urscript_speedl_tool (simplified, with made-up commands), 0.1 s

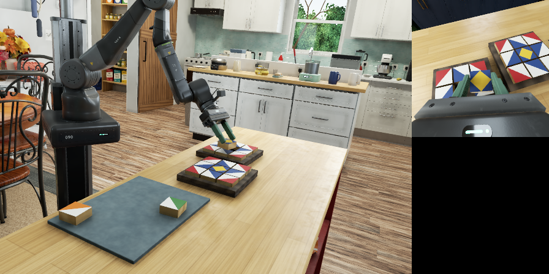R 107 336 1140, 54 70 -47, -65 0 -76, 49. Base. Camera 422, 2 28 96, 100 -8 0

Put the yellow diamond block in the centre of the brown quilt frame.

speedl(in_tool([-0.046, -0.115, -0.007, 0.27, -0.04, -0.36]), a=5)
rq_move(167)
set_base([0.000, 0.000, 0.00])
